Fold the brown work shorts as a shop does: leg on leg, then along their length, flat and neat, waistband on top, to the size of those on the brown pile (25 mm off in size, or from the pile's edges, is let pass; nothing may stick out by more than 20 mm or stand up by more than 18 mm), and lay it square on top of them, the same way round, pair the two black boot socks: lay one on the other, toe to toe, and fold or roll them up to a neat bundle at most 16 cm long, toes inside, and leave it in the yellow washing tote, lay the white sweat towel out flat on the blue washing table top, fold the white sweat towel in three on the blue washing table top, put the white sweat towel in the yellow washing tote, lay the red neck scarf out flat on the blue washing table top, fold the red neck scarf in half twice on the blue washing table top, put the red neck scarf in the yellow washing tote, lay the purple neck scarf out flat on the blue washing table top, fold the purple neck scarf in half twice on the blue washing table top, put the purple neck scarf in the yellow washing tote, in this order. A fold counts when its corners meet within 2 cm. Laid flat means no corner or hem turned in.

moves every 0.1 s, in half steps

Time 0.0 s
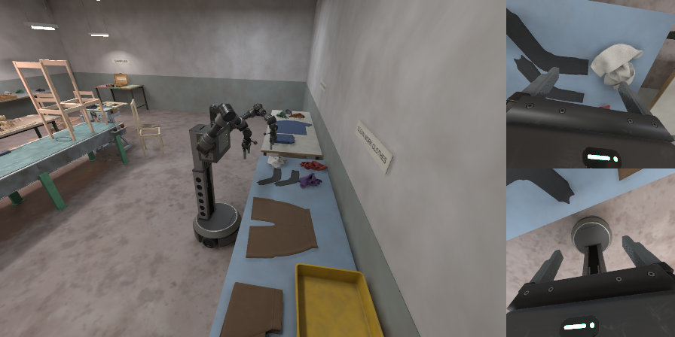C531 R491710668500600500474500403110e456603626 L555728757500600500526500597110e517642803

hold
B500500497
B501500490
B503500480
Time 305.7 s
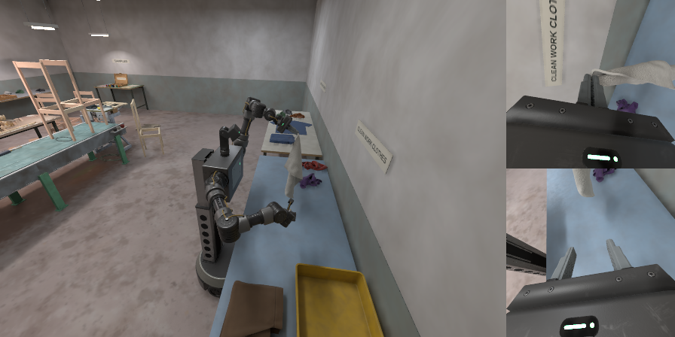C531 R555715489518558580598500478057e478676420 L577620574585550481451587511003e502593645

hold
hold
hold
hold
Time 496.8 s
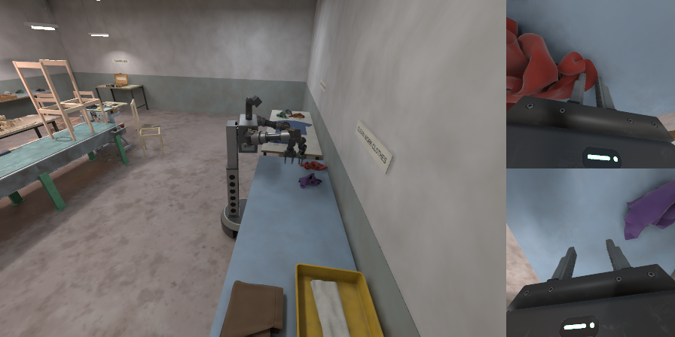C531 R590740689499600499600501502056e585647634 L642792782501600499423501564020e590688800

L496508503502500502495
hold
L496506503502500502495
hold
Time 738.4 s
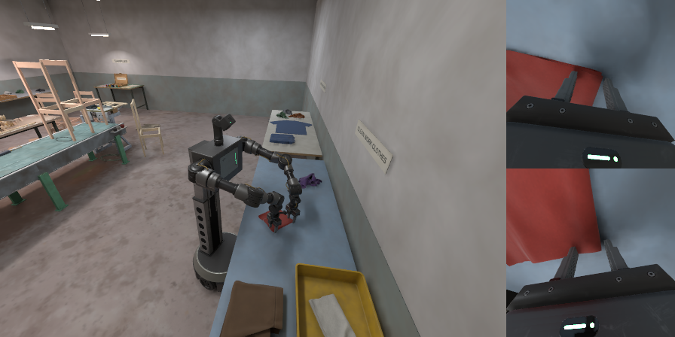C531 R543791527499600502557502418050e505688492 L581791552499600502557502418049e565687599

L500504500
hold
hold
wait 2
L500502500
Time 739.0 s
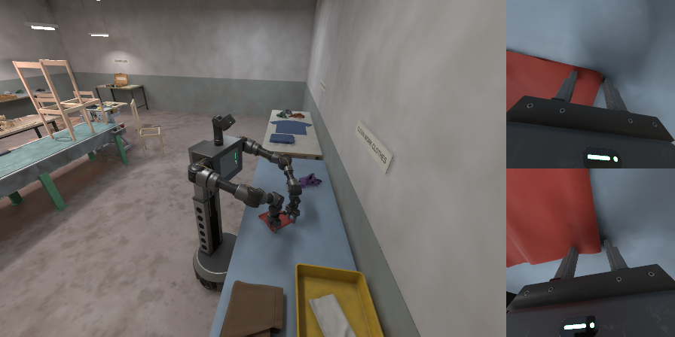C531 R543791527499600502557502418050e505688492 L581791552500600502557502418049e565688599

R500504500 L500504500
R500506500 L500506500
R498506500 L500506500
R500506500 L498508500
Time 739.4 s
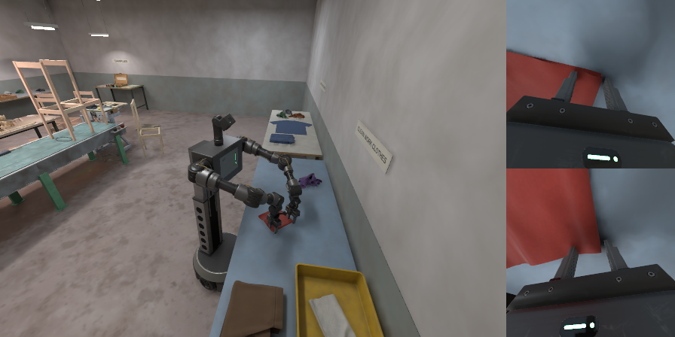C531 R543792527499600502557502418050e505689492 L581792552500600502557502418049e565688599

R500508500
hold
hold
R500506500
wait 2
R500506498498500500493 L500506500498500502493
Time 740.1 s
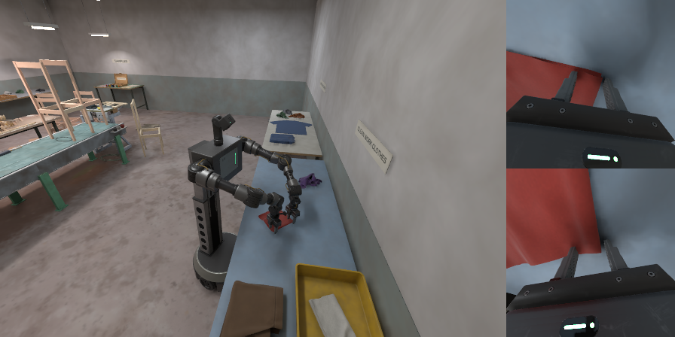C531 R543792527499600502557503418049e505689492 L581792552500600502557502418049e564688599

R501506496 L502506498
R503506493498500500486 L503506495500500500487
R505506491 L505506493
R507506491500500500494 L505508491500500500494
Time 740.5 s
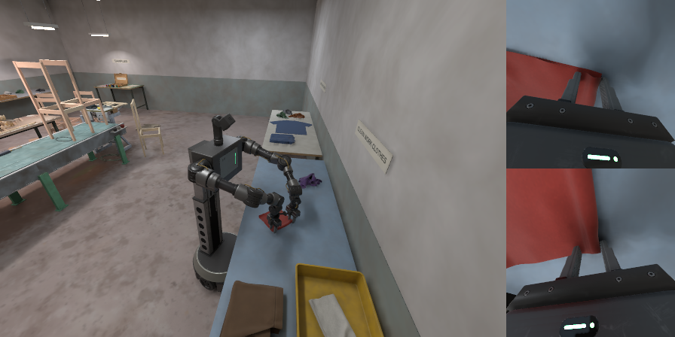C531 R543792526499600502557503418036e505689492 L581792551499600502557502418036e564689598

R507506491 L507508491
R507506491498500500493 L505508493500500500493
R507506491 L505506493
R505508493498500500494 L505508495498500498493
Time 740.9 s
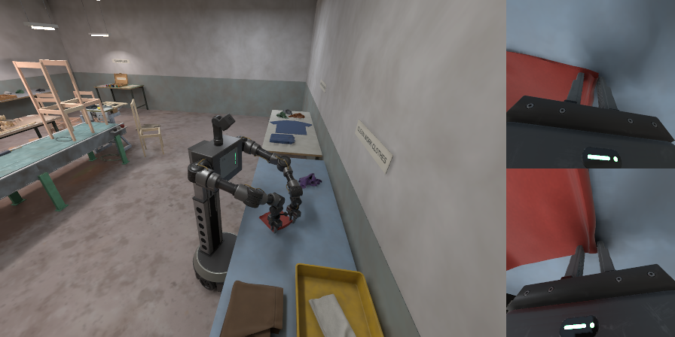C531 R544792525499600502557503418024e505689492 L582792550499600502557503418025e563689596

R505506491 L505508493
R505506491500500500492 L505508493500500500492
R506508489 L505508491
R505508491500500500493 L505510493500500500493
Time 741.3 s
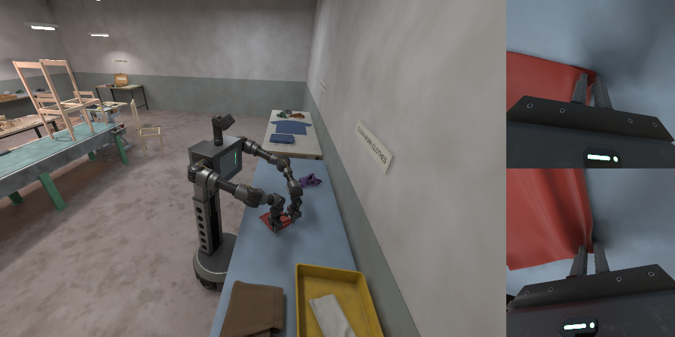C531 R545792524499600502557503418014e505689492 L583791549499600502557502418014e562689594

R505506491498500500493 L505508493498500500493
R505508491 L505512493
R505508493 L505510495
hold
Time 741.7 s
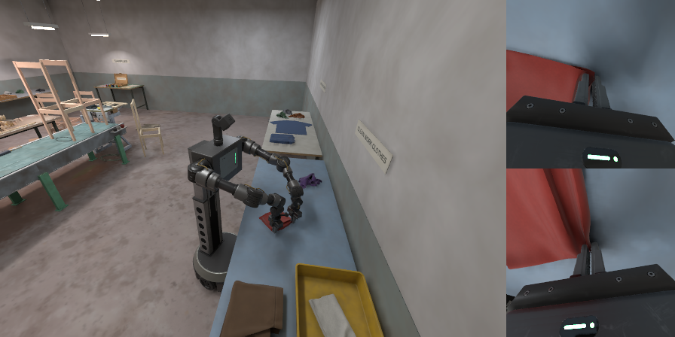C531 R546792523499600502557502418005e505689492 L583791548499600501557502418009e562689593

L504508497
hold
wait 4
R500504498498500500511 L500508500500502500508
R498498500498500500525 L500506502500502500522
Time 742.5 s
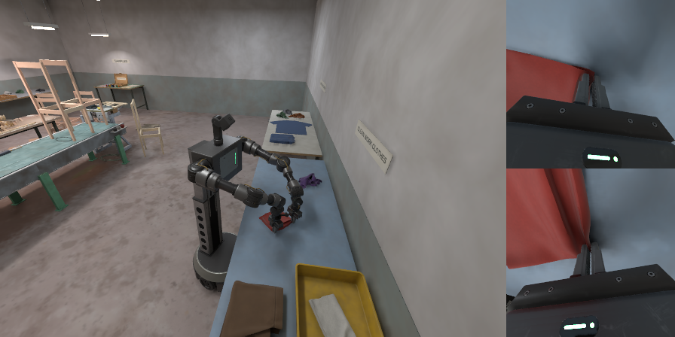C531 R546792523499600502557502418005e505689492 L583791548499600501557502418008e562689594

R497496505 L499504504
R495494507498500500537 L495500509500500498533
R493490509 L493490509
R493484509500500500514 L493484509500500500511
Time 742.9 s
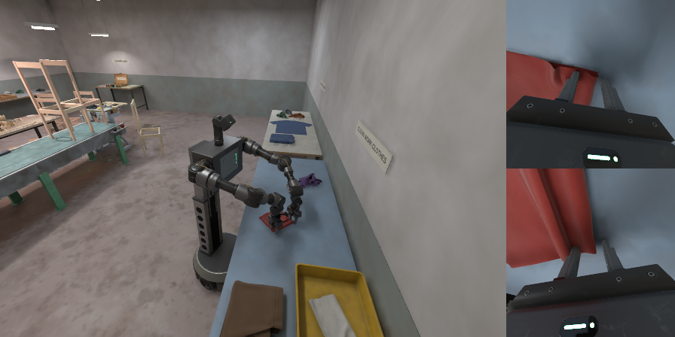C531 R545790524499600501557501418042e505688492 L583790549500600501556501417042e563688596

R493476509 L493476507
R495472507 L495472507
L497480505
R498494502 L498494502
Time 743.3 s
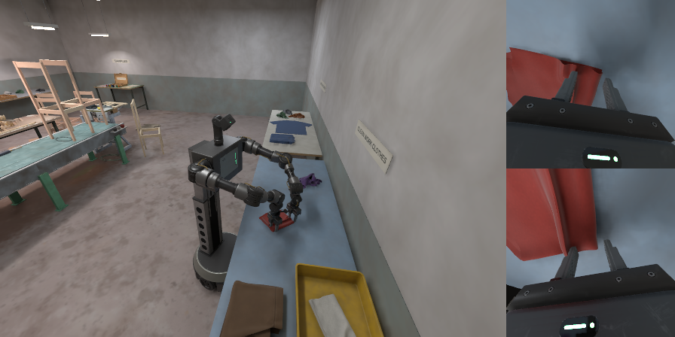C531 R544786525499600501557501418048e505685490 L582786550499600501556502417048e565685599

hold
hold
hold
R500500500
hold
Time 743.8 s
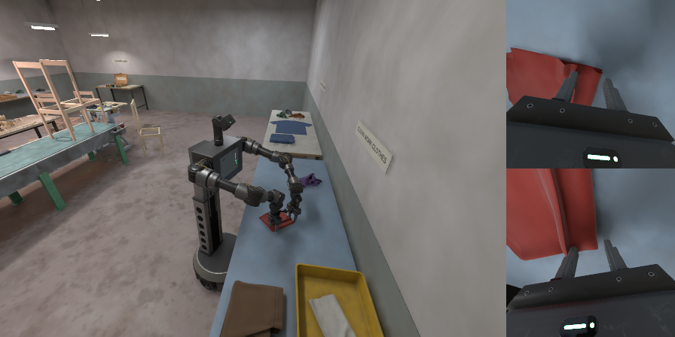C531 R544786525499600501557502418048e505685490 L582786550499600501556502417048e565685599

L498500502
R498498502 L497498505
R495494507 L495494507
R492490511 L492490511
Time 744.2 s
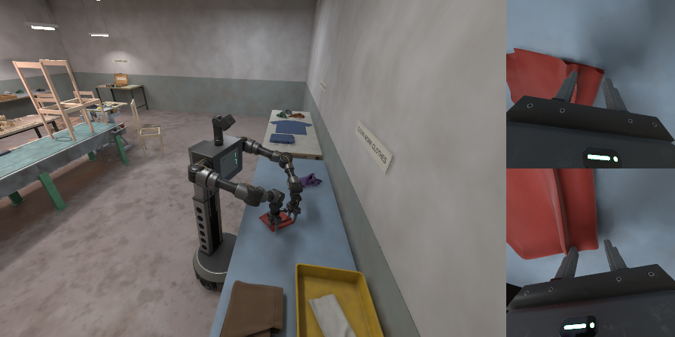C531 R543785526499600501557502418048e505684490 L581785551499600502556502417048e566684600

R487486518 L487486518
R481484523 L482482525
R478480528 L479478532
R477474534498500498500 L475476536500500498500
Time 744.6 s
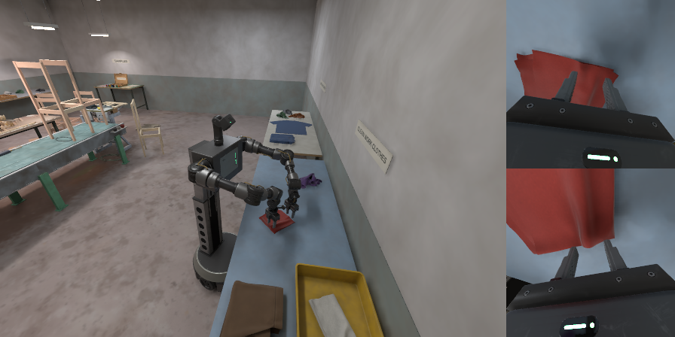C531 R540781531499600501557501418048e506683490 L577781557499600501556501417048e569681607

R474472539 L472472539
R472472539 L472472541
R473474537e508484515 L474474539498498500500
R477476532e508482515 L475476534
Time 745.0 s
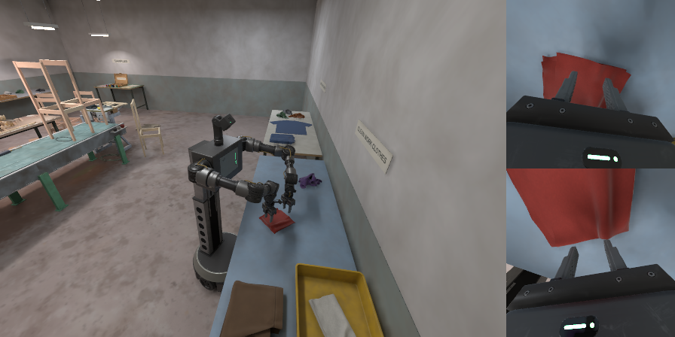C531 R534775539500600500557500418048e507680492 L572776565501600500557500418048e573678617

R482480527 L480480527
R485484523500500500500 L485484523
R488488516 L488488516
R491492509 L492494511
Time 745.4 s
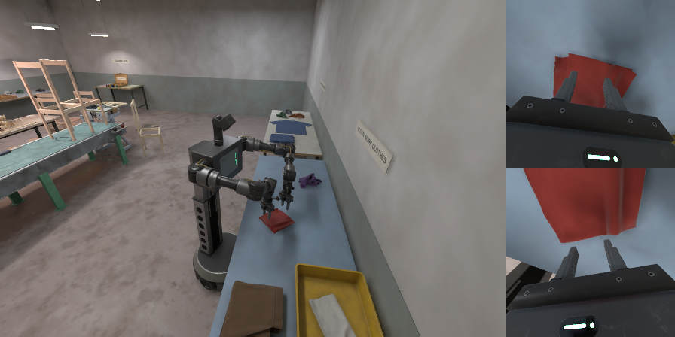C531 R531772543500600500557500418048e508678494 L569772569501600500557500418048e574675623

R497496505 L495496507
hold
hold
R498500500
hold
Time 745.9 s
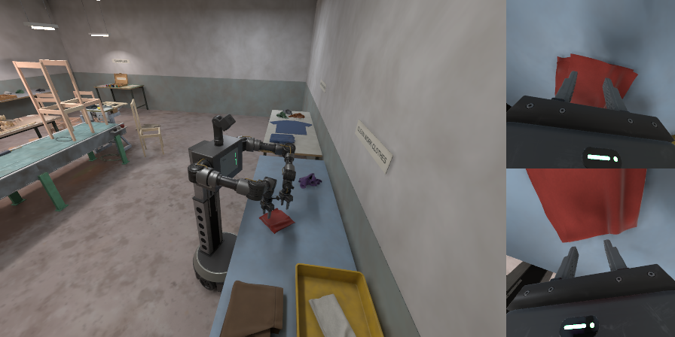C531 R531772544500600500557500418048e508677494 L568772570500600500557500418048e574675623

hold
R498500502 L496502503
R497502505 L494502503500498500500
R491504509 L491504507500494500500
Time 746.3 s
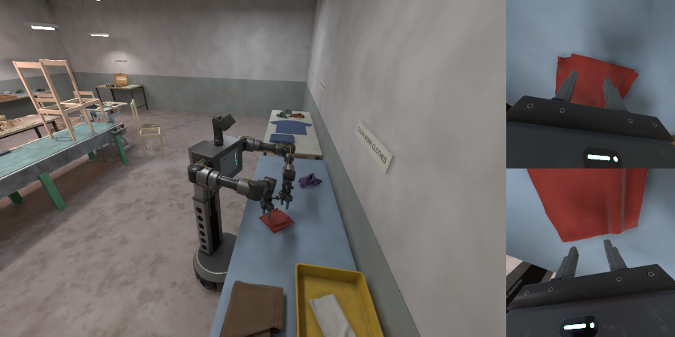C531 R531772544500600500557500418048e508678495 L568772570500600500557500418048e574675624

R488506514498500498496 L486506512500490500500e501498508
R483510521 L481510519500486500500
R480516527498500500491 L477514522498482498497
R478524530 L475524524498478498500
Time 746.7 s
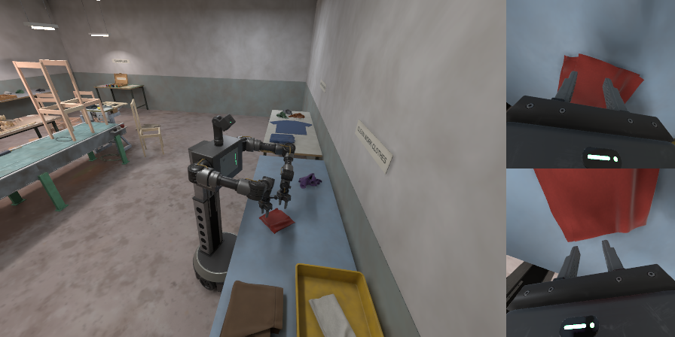C531 R528774548500600499557499418039e509680498 L564774574501600500565499424048e574676626

R478532530500500498500 L474534526498474500500
R481540523 L479542522500478500500
R485548519 L484546517500486500500
R492546511 L492546511
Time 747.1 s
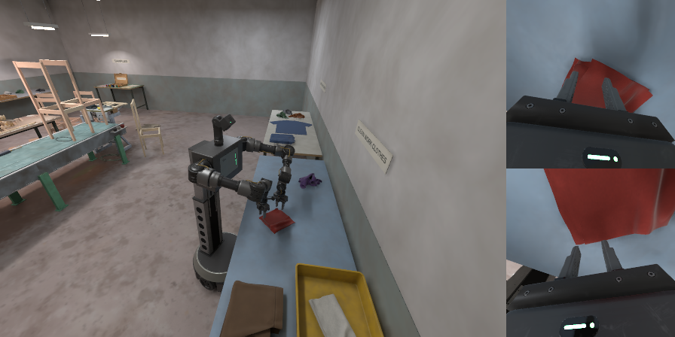C531 R524783553501600498557498418039e509687502 L560783578501600499576499434045e574684630

R495540507 L495540509
R497532505 L495532505
R496526503 L498526502
R498516502e500506510 L498518502
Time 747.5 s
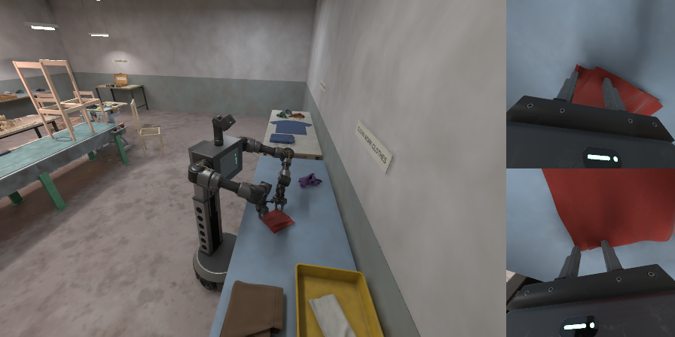C531 R523790555501600499557498418039e508692504 L559790580501600499576499435045e573689630

R500510500 L498510500
R500504500
L500502500
R500500500498500500497
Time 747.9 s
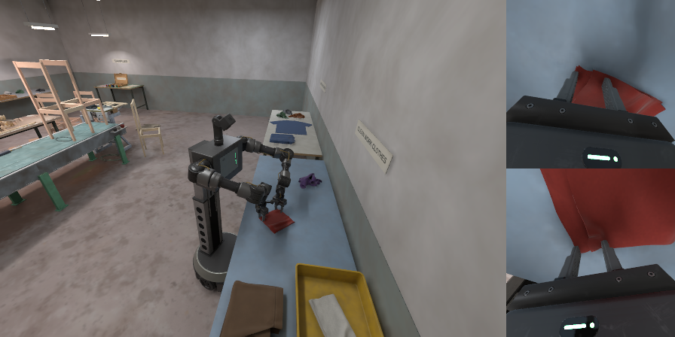C531 R523791555501600499557498418039e508692505 L559791580501600499576499435045e572690630

hold
R500500500500500500500
hold
hold
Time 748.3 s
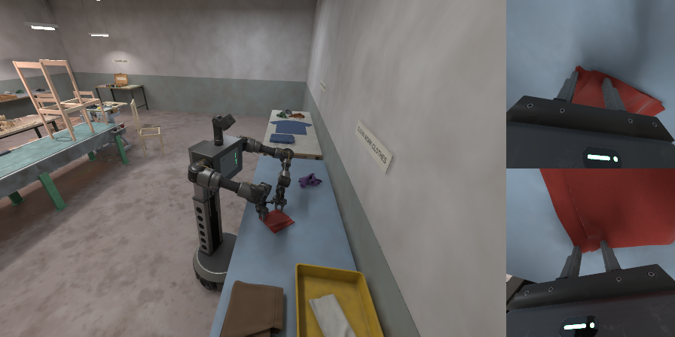C531 R523791555501600498557498418036e508692505 L559791580501600499576499435045e572690630

hold
hold
R500502500 L500502500
R500504500 L500506500
R500506500 L498506500
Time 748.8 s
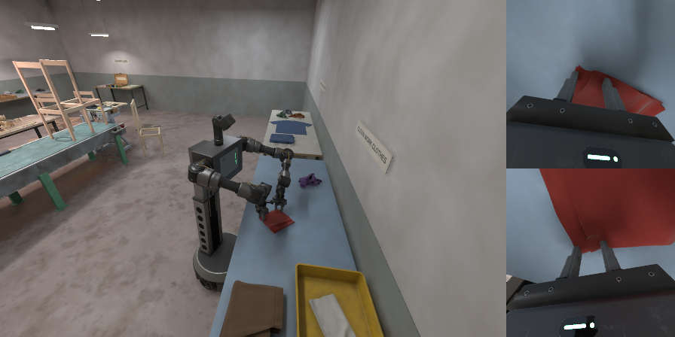C531 R523792555501600498557498418036e508693505 L559792580501600499576499435045e572690630

R500506500 L500508500
R500508500500500500503
R500506500500500500503 L500506500
R500506500500500500503
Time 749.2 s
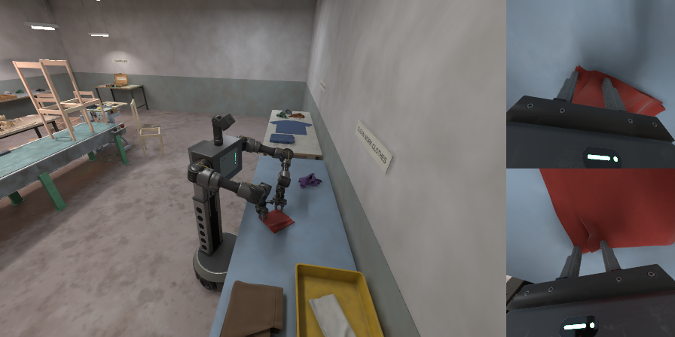C531 R523792555502600498557498418038e508693505 L559792580501600499576499435045e572690630

hold
R500506500500500500497
hold
hold
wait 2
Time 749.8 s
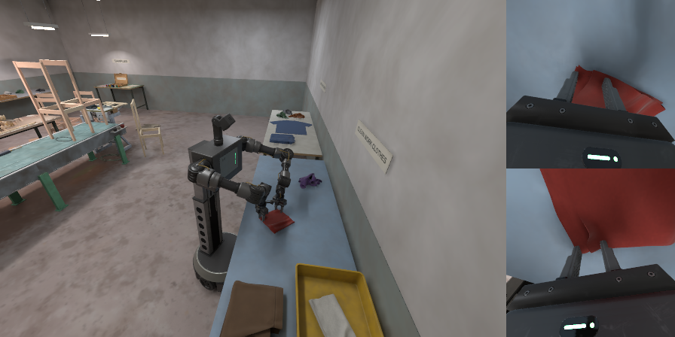C531 R523792555502600498557498418036e508693505 L559792580501600499576499435045e572690630

R500506500498500502497 L498506502500500500496
R498506500
R498506502500500500497 L497506505500500500490
R496504503 L495506505
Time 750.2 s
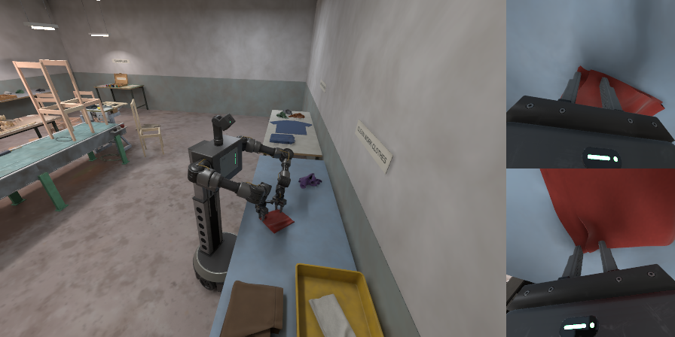C531 R523792555501600498557498418031e508693506 L559792580501600499576498435036e572690630

R496504503500500500496 L495506505500500500496
R497506505 L495506505
R497506505500500502497 L495506505500500500495
L495506507
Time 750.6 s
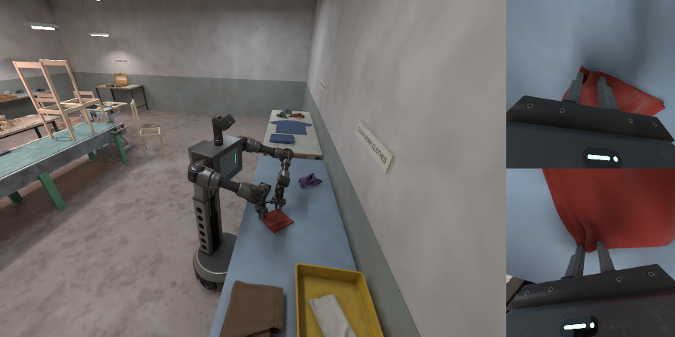C531 R522792556502600498557498418024e508693506 L558792581502600499576498435027e572690631

R496506503500500500496 L495506507500500502495
R497504505 L495506507
R497506505500500502496 L495506505500500500495
R497506505 L495508507
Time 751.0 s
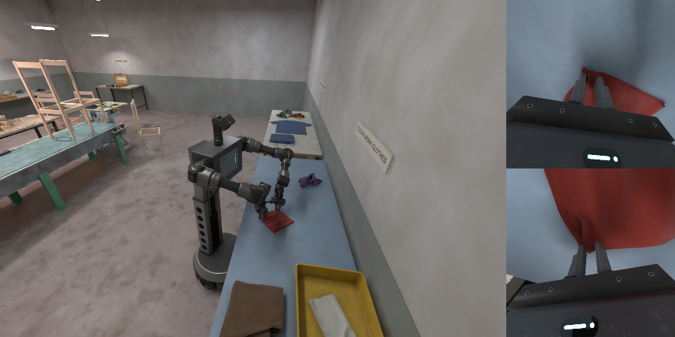C531 R522792556502600498557497418018e508693506 L557792581501600498576498435018e572690632

R497506505 L495506505502500500497
L497506505
hold
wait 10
R498500502 L498502502
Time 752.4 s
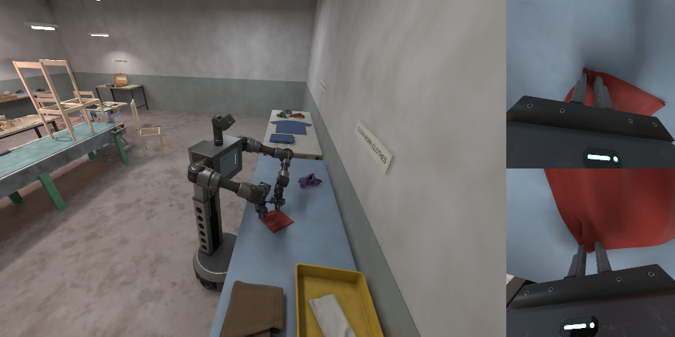C531 R522792557502600498557497418018e508693506 L557792582502600499576498435015e572690632

R498496502 L498498502500500502503
R498486500 L500488502
R498474500500500500510 L500476502500500500512
R498462500 L500462500500508500500
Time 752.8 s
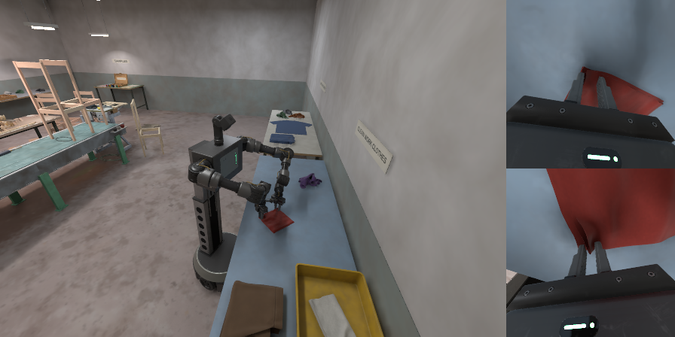C531 R522789557501600498557498418017e508692506 L557789582501600499576498435027e573689633

R500456500500500500523 L500454498502516502513
R502452500502500502500 L499452496502522502500
R502454500503500504514 L501454494500524502507
R502460498 L501462496500522502500
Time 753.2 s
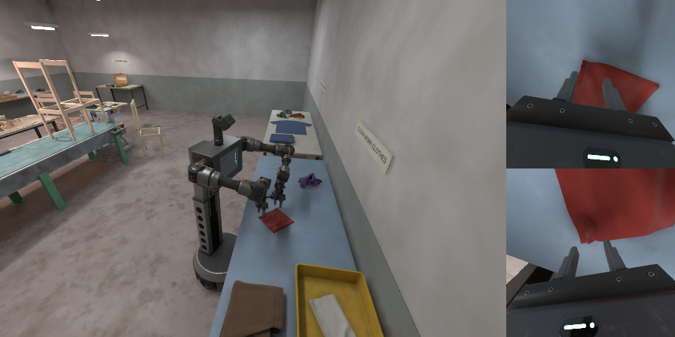C531 R522779557500600499557499418048e509686504 L557780582500600499566499425047e574682633

R500468500 L501468496502518502503
R500478500 L500480498502514500500
R500488500500498500500 L500488498500508500500
L500494498
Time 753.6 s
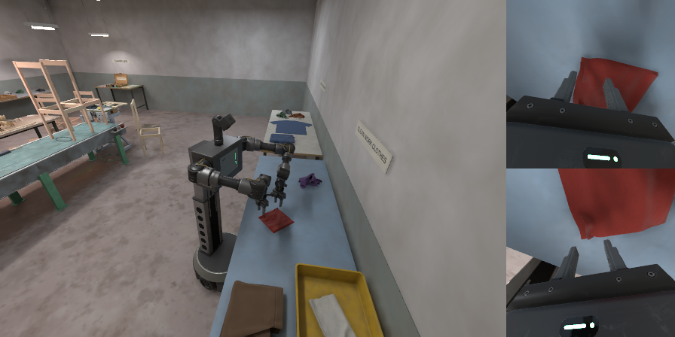C531 R522774557500600499557500418048e510682503 L557775581500600500558500418050e575678632

R500498500500500500503
L500500500
hold
hold
hold
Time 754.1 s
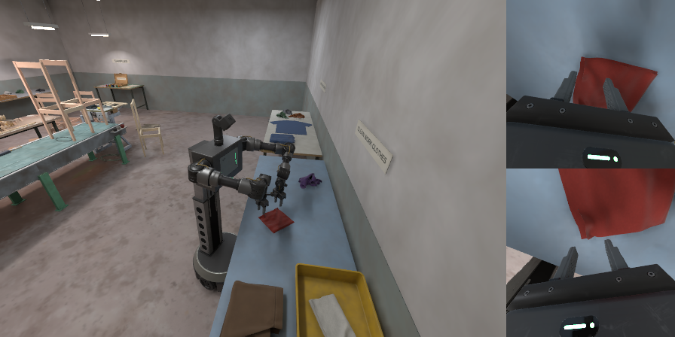C531 R522774557500600499557500418051e510682503 L557774581499600500558500418050e575678632

hold
R501500496 L504500497
R505500491 L507500493
R511500482502500502500 L513500482
R518502473502500502497 L520500474502502502497
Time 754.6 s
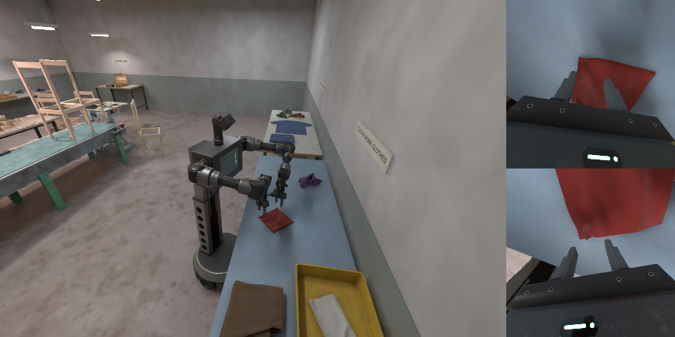C531 R523774555500600500557500418051e509682501 L558774579499600500558500418050e575678631

R524502462e496488474 L527500465
R531502453502500500500 L534500458e496494464
R534502446 L539502451e495492454
R537502441502500502496 L544502446502500500496
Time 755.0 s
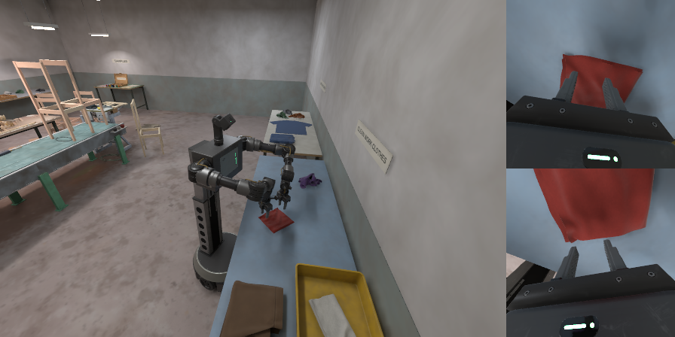C531 R529774546499600501557501418048e508680495 L565775571498600501557502418047e574677623

R537504441 L544504444
R541504439502500502500 L545502442
R539510441 L544508444500500500500
R538514445502500500497 L542512445502500500497
